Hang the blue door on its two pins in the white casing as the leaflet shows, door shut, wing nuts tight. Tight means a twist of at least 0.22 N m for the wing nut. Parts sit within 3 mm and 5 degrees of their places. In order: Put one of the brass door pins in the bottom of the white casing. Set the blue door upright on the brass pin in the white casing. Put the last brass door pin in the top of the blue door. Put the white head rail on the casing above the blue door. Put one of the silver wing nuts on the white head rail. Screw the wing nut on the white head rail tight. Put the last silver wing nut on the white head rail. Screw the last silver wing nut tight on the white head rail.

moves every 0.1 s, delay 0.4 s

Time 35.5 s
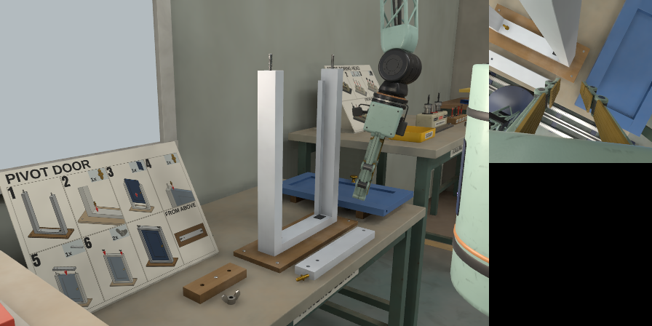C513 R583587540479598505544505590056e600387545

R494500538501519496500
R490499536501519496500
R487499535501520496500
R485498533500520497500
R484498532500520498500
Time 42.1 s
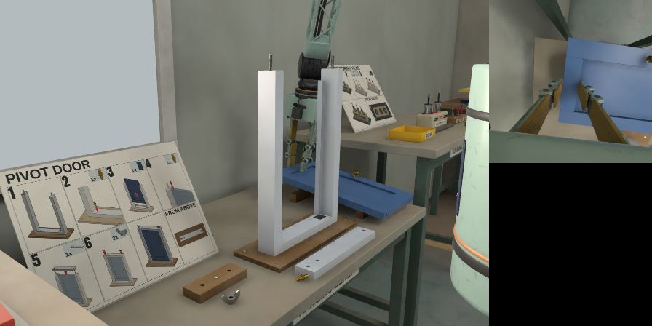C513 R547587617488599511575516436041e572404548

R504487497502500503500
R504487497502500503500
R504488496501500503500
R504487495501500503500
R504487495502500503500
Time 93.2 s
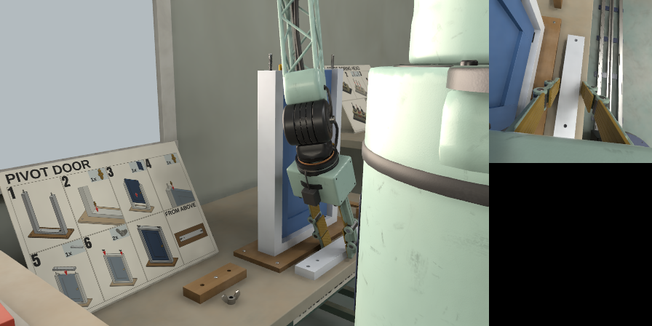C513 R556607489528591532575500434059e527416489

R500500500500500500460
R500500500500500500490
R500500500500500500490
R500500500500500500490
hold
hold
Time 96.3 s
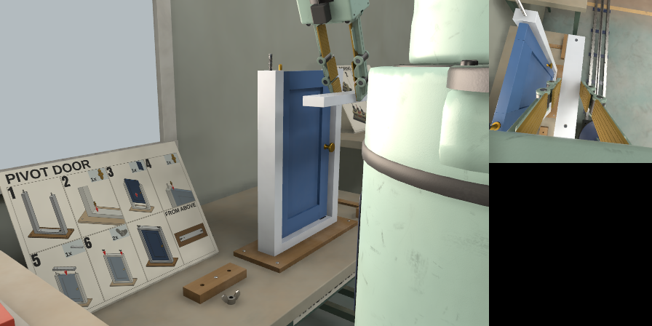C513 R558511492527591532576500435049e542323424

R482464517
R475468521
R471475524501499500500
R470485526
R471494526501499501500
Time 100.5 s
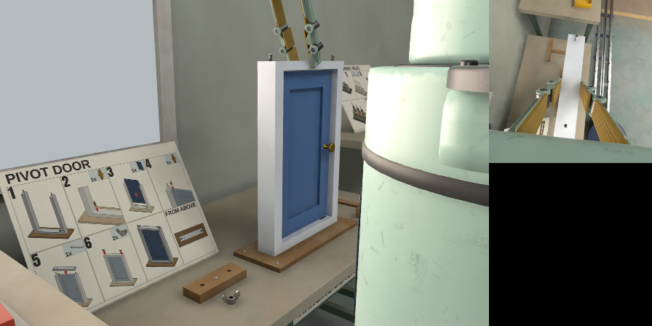C513 R536497513528591531575499434049e530323422

hold
R500500500500500500514
hold
hold
R500501500
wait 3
R500492500
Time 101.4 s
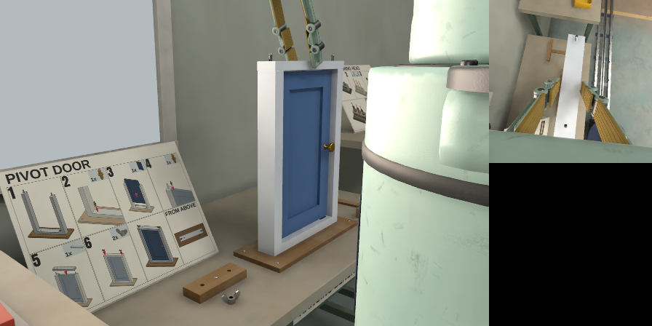C513 R536498513528591531575499434063e530323422

R500484499
R503477491501500500500
R507476482502501501466
R512479470503502501500
R514486461503502502500
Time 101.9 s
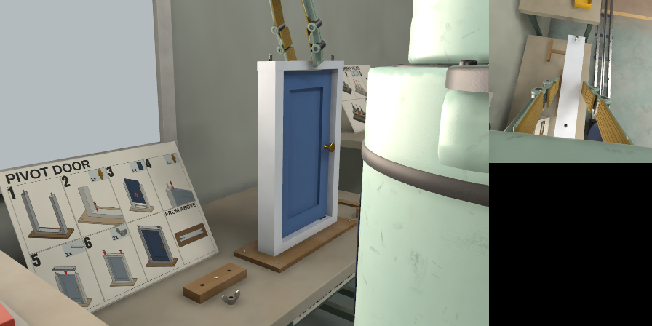C513 R536495512528591531575499434063e531322420

R512496454502503502500
R511504449500504502500
R506514450499504503500
R501523453498504503500
R495533459497504503500
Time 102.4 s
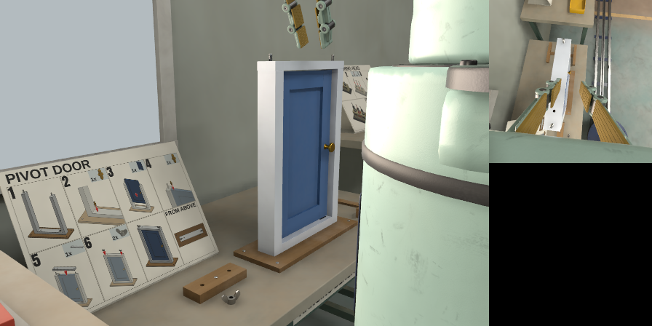C513 R540486499526590536574505433045e535314406

R490540464495504503500
R487545470494504503500
R484548474494504504500
R480550478494503504500
R480550479494503503500
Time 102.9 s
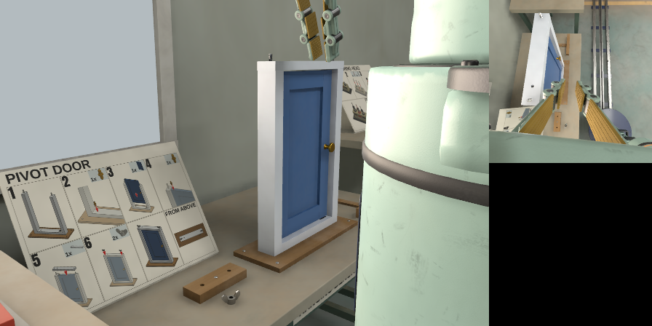C513 R540498474523591534569509428029e534312402

R479549481494503504500
R478548483494503504500
R479546484495503504500
R478544484495502505500
R478542484496502505500
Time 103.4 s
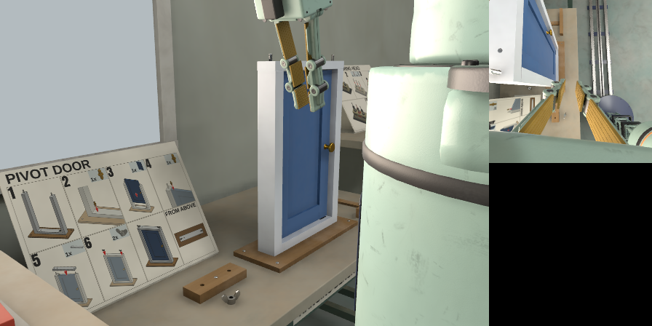C513 R530523462521595524564506423029e520327423

R478540485496503505500
R477539486496503506500
R478538487496503506500
R477538487496503506500
R475538487496503506500
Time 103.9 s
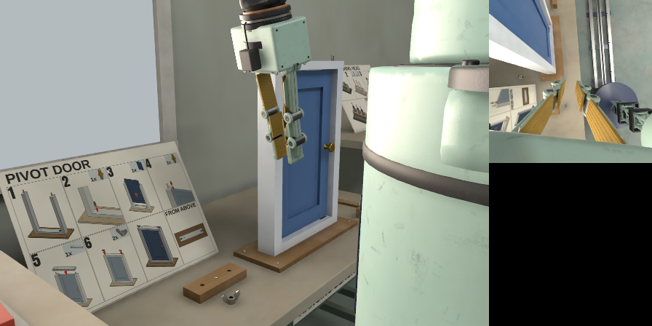C513 R519546454517597516559503419029e504346441

R475540487496503507500
R475543487496503507500
R475545486496503507500
R475545485495503507500
R477545485495503507500
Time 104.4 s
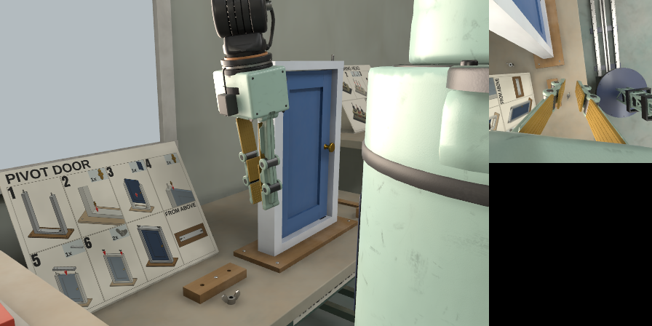C513 R508565447511599510554502416029e493362450

R480544485496503506500
R487537490497502505500
R494526495
R499513500
hold
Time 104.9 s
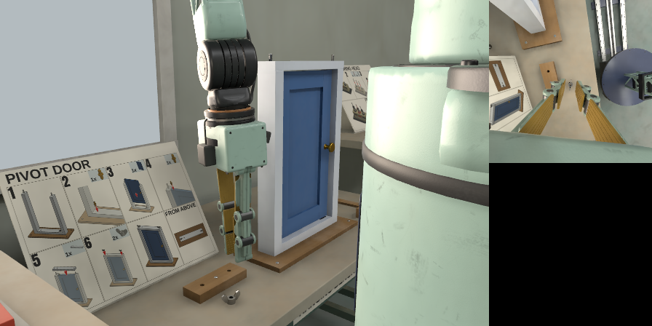C513 R495589439504600502549500413029e480387459

hold
hold
hold
hold
R499504500500499501500
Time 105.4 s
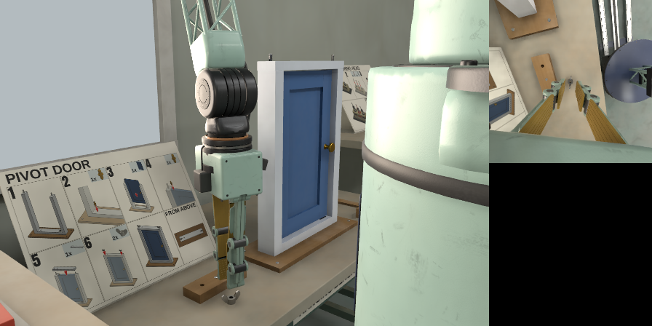C513 R493598437500600500548500412029e476400464

R499509500500498500500
R500515500500497500500
R500517500500497500500
R501516500
R500514500
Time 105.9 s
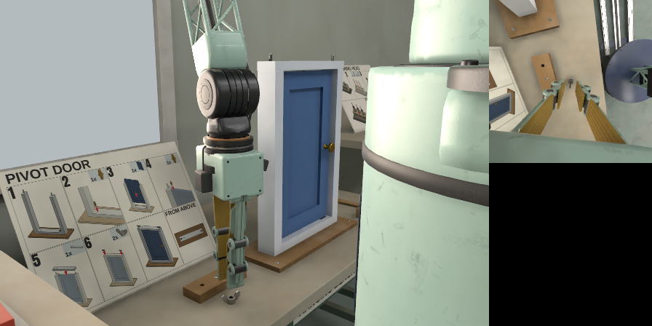C513 R493599437499600500549500413029e477400464

R500511500
R500508501
R500504500
hold
hold
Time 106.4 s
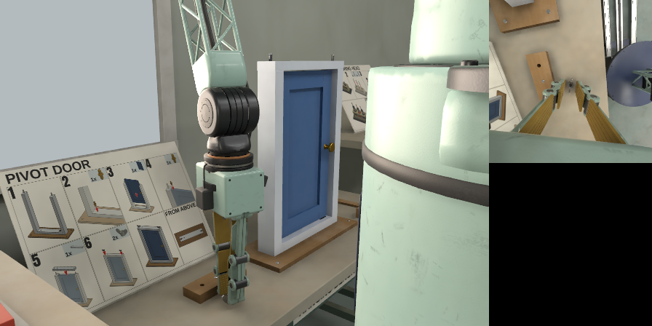C513 R493608437500600500551500414029e475410467

R500500500500500500471
hold
hold
hold
hold
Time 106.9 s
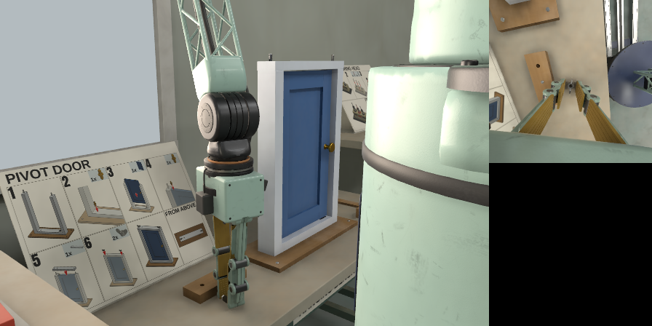C513 R493609437500600500551500414029e475412468

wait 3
R500492500
R500483501500499500500
R501470504500495500500
R501461510500491500500
R502454514499488499500
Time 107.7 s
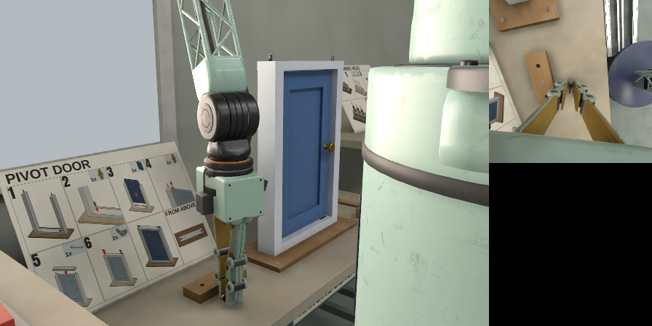C513 R493608437500600500551500414016e475411467

R503450516498485499500
R504450517498483499500
R505450517499482499500
R506452516500481499500
R508452514500481500500
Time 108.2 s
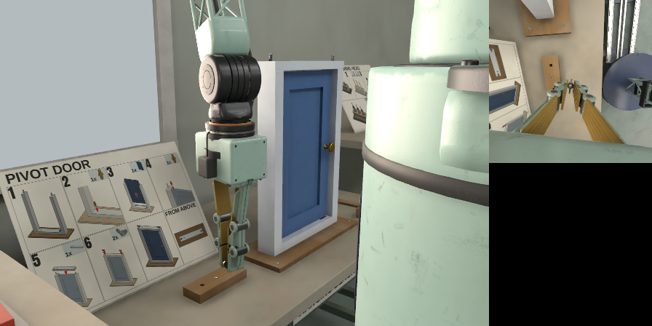C513 R494587442499600500565500424016e483387462

R509454514500481500500
R509457513500482500500
R506470509500487499500
R503482506500493499500
R501490505500495499500
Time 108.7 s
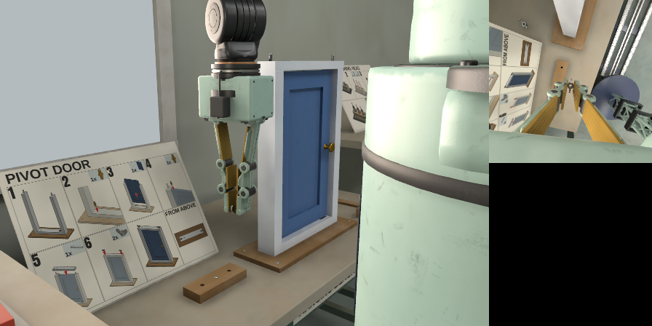C513 R497564449499600500585500447016e495364453

R502489504500496499500
R502489504500496500500
R501490503500496500500
R501490504500496500500
R501489504500496500500
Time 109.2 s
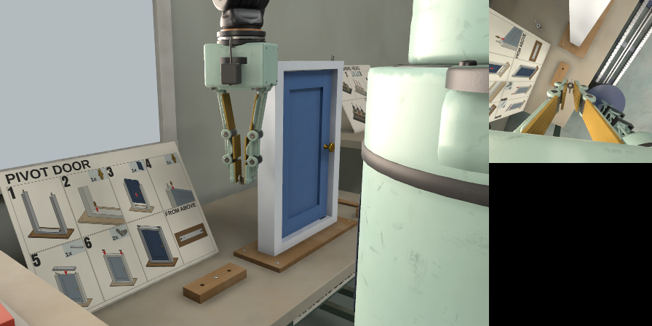C513 R500551453500600500593500464016e504349444

R502487505499495500500
R504474508500490500500
R506458513500485501500
R506449515501483501500
R505448516500483500500
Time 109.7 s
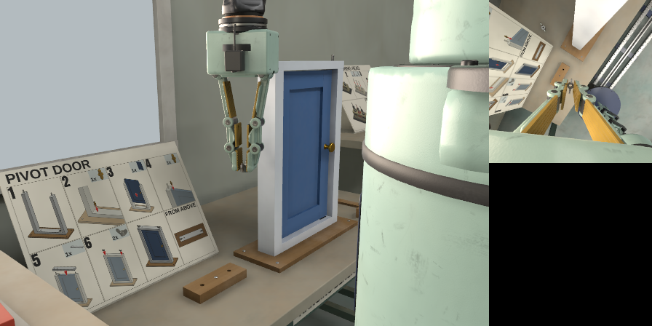C513 R500546455500600500596500472016e507344440

R504448516500483499500
R504447515500484499500
R504447514500484499500
R504447514499484499500
R505449515499483499500
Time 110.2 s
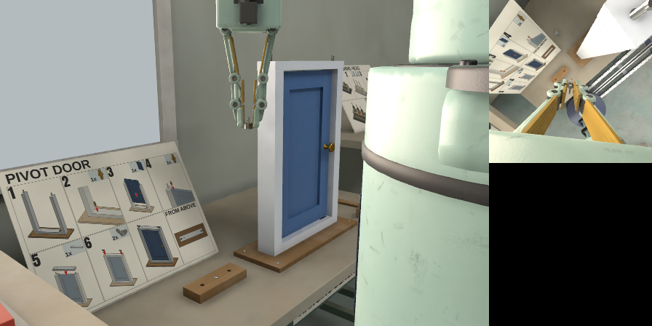C513 R503524462499600501600501498016e518329427

R506452515499482499500
R507458517499482499500
R508464519499481499500
R510475522499481499500
R512485525500482499500
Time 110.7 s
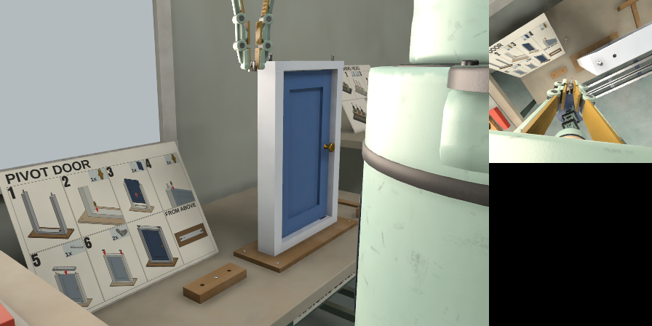C513 R505494470499600501595501531016e530313404

R514495526500482500500
R514503525500483499500
R512510522501487499500
R509514517502491499500
R505513509502495499500
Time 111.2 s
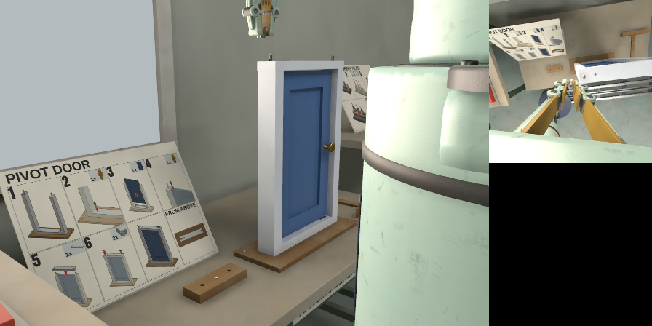C513 R511482481499600499579502561016e535312403

R502511502
R500506499
R500502499
hold
hold
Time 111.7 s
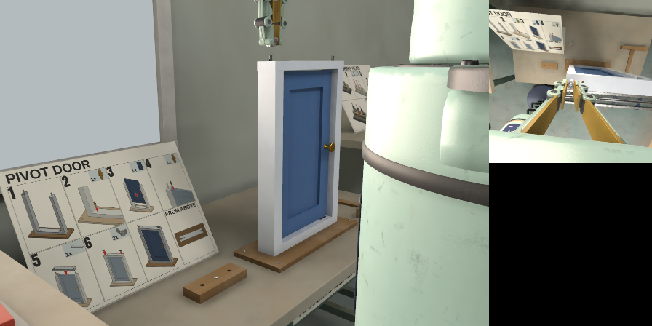C513 R515487488500600499569501572016e536316411

hold
R500502501
R500504501
R499506501
R500506500
R500506500
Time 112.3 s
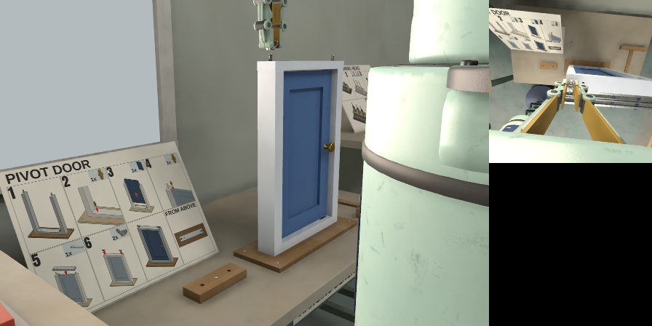C513 R515488488500600500569500572016e535316411

R500506500
R500506500
R500506500
hold
hold
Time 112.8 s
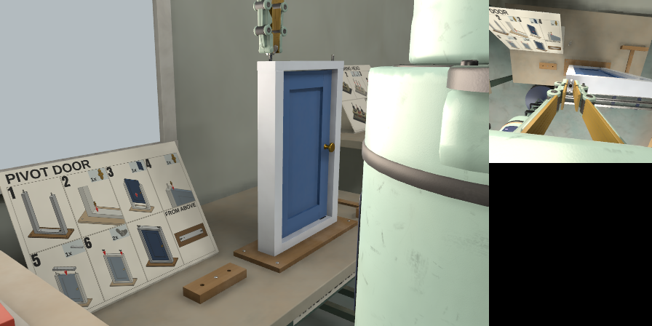C513 R515491488500600500569500572016e535317413

hold
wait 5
R500500501500517500500
R500500501500535500500
R500500501500543500500
R500500501500543500500
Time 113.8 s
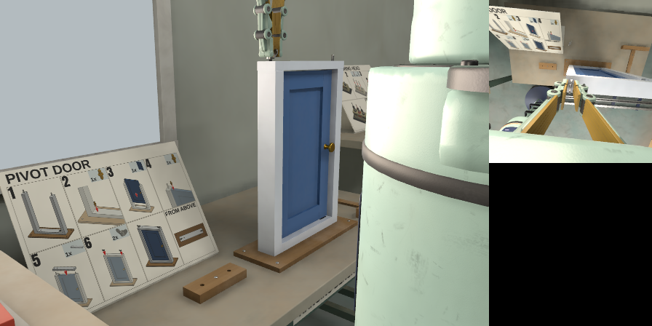C513 R515492488500600500569500572016e534318414

R500500501500544500500
R500500501500543500500
R500500501501542500500
R500500501501542500500
R500500501500542500500
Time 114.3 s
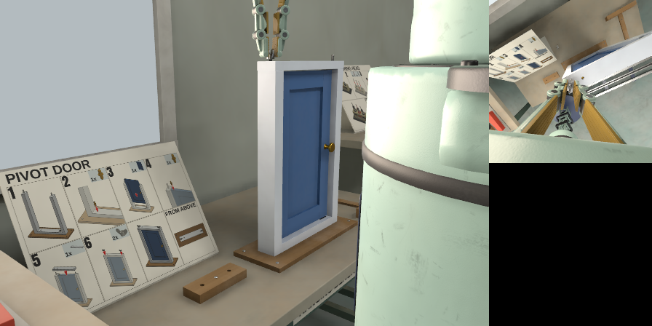C513 R515492488500600499600500509016e534318415

R500500501500542500500
R500500501500541500500
R500500501501541500500
R500500501500542501500
R500500501500542501500
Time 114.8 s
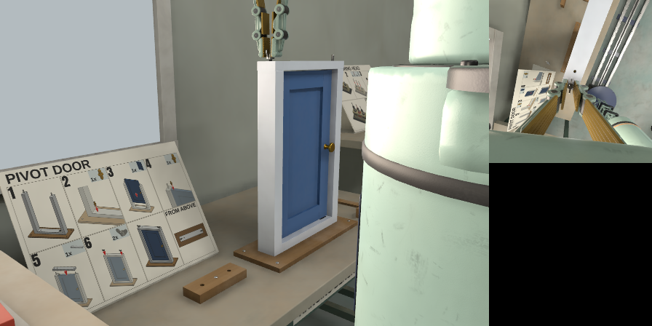C513 R515493488500600499583500444016e534318414

R500500501500541500500
R500500501501541499500
R500500501501541499500
R500500501500542501500
R500500501500541501500
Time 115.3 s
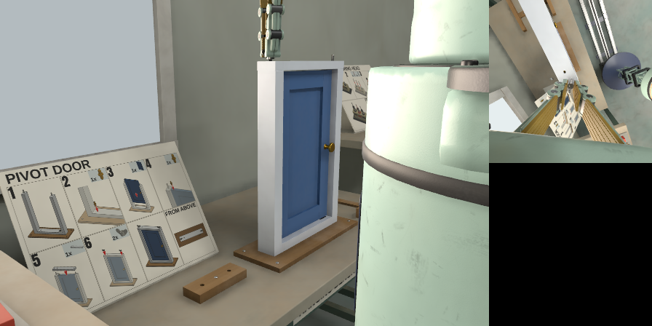C513 R515493488499600500515500401016e535318414

R501500500500541500500
R500500500501541499500
R500500500501541500515
R500500500500530501514
hold
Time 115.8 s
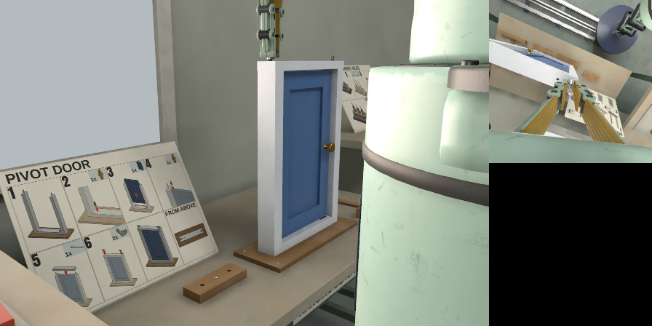C513 R515493488500600500449500414016e535318414

R500500500500503500500
R500500500
hold
hold
R500489500
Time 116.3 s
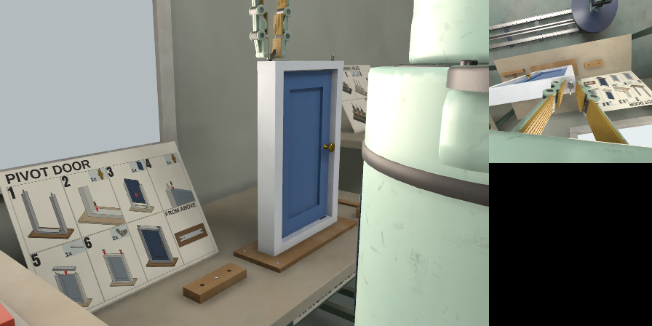C513 R515493488500600500414500449030e534318414

R498480499
R488483492
R479495487
R482501490
hold
hold
